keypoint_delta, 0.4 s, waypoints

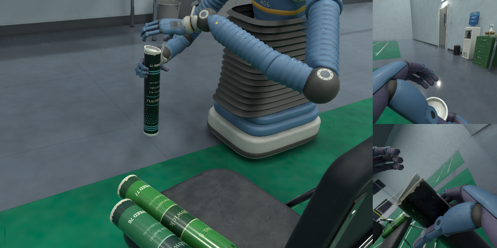R -87 581 1437, 38 -1 -92, -92 -1 -38, 69, tips 14 -1 144, 23 83 143, 6 83 143, -11 86 138. L -92 448 1464, -50 64 58, 85 25 46, 92, tips 15 12 141, 23 -95 142, 6 -95 142, -10 -96 137. Camera 1080, 3 50 86, 100 -7 0

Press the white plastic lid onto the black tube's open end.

R500500500486499494514499506t501519502i499484498m500492499r500496499 L483480527551559415531553475t500500500i501500500m500499500r500500500
